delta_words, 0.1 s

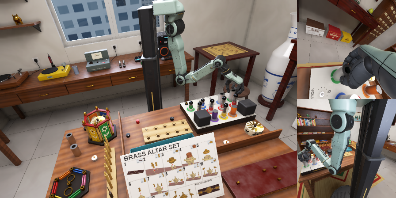R 555 683 1003, 0 100 0, 90 0 -44, 34, tips 19 29 148, 31 82 150, 8 82 150, -13 51 68. Base. Camera 818, -6 56 82, 99 10 0

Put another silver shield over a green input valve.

R down 8 close 15t504532490i498484496m499487495r500500500 B500500500
